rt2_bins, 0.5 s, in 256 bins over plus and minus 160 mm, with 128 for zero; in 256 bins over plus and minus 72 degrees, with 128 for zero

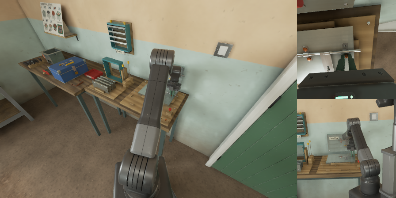R 654 -309 35, 0 0 -100, -63 -78 0, 10. Base. Camera -85 -13 698, 73 -10 -68, -13 -99 0

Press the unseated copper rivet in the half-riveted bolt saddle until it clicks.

0 128 128 135 128 127 128 254 128 128 128
